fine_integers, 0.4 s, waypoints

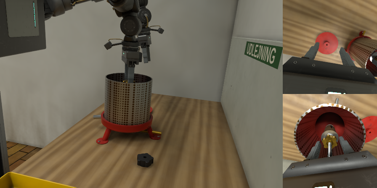R 538 -5 227, 0 0 -100, -27 96 0, 61. L 606 259 281, 19 -4 -98, -16 -99 1, 68. Base. Camera 600 -858 426, -1 96 -28, 100 3 7
53765,-502,22701,-4240,31107,4,6070,60573,25939,28060,30935,-2461,3051,6765,0,0,0

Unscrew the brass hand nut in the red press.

53758,-562,22683,-3997,31138,15,2070,60596,25953,28065,30933,-2461,3053,6765,5,0,-2
